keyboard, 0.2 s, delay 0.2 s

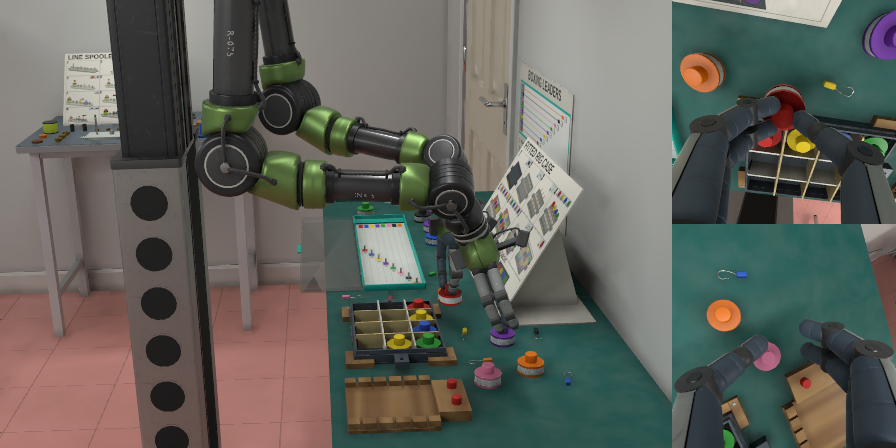R 257 604 1300, 32 86 -39, -25 -32 -91, 28, tips 0 -23 145, 12 22 147, -12 22 146. L 200 642 1551, 0 100 3, 8 3 -100, 11, tips 0 16 145, 12 -12 146, -12 -12 146. Base. Camera 721, -1 32 95, 100 3 0

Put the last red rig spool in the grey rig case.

R> d1 f2 w1 k5 q13 L> a33 f7 s27 k1 q4 l1 x11
